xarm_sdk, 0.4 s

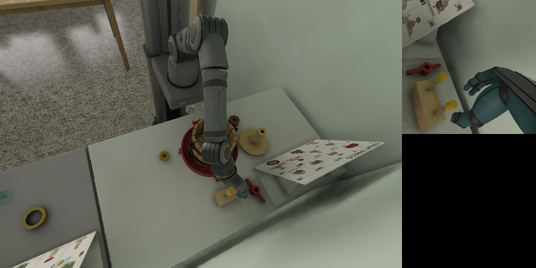R 605 -27 196, -1 0 -100, 86 50 -1, 42, tips 13 12 105, 20 66 105, 5 67 105. Base. Camera 656 -251 832, -39 28 -88, 40 91 11
arm.set_servo_cartesian([605.3, -27.4, 195.9, -179.6, 0.0, 120.2])
arm.set_gripper_position(442)
arm.move_thumb(12.6, 12.0, 104.6)
arm.move_index(20.0, 66.4, 105.5)
arm.move_middle(5.2, 66.8, 105.0)
base.move(0.0, 0.0, 0.0)

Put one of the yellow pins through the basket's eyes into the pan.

arm.set_servo_cartesian([607.4, -27.4, 185.1, -179.9, 0.0, 120.2])
arm.set_gripper_position(366)
arm.move_thumb(12.6, 16.5, 104.6)
arm.move_index(20.0, 61.9, 105.4)
arm.move_middle(5.2, 62.7, 105.0)
base.move(0.2, -0.3, 0.0)
